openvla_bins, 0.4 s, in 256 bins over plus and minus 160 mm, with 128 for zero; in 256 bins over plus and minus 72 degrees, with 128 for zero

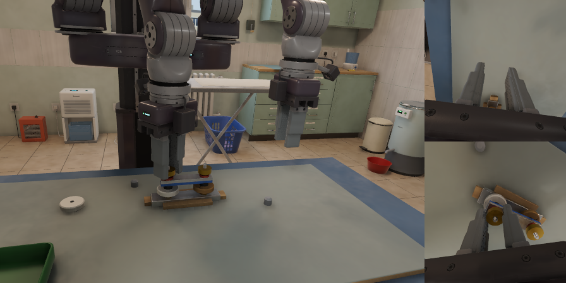R -79 47 527, -7 94 34, 62 -23 75, 25. L 152 -8 596, -6 94 34, 25 34 -91, 33. Base. Camera 308, 6 -94 -34

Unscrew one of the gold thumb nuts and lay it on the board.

128 128 128 135 42 97 56 128 128 128 128 128 128 89 128 128 128
